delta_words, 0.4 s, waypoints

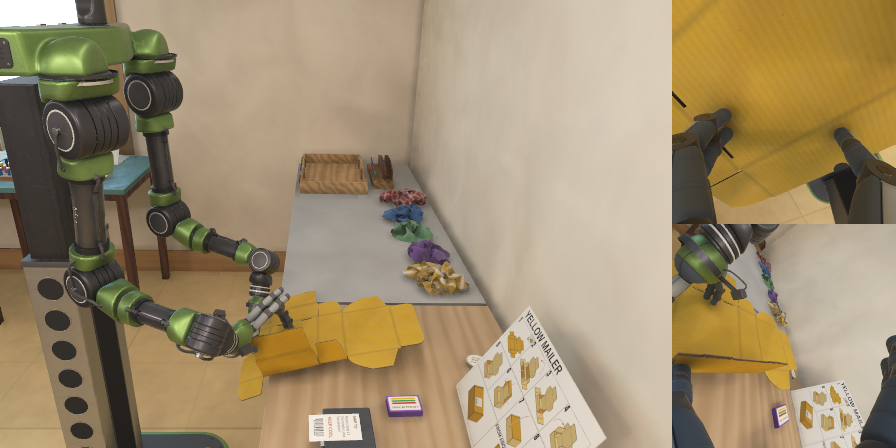R -139 708 1051, 60 12 79, 39 -91 -16, 126, tips 0 -102 127, 12 102 129, -12 102 129. L -160 901 1253, 31 95 1, -55 18 -82, 112, tips 0 65 145, 12 -64 146, -12 -64 147. Base. Camera 1739, 1 39 92, 100 -3 0

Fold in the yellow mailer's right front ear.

R left 36 down 58 near 32 cw 1 tipleft 5t500498498i500500500m500500500 L right 1 down 3 away 1 tipaway 1 close 15t500496501i500501500m500503501 B500500500
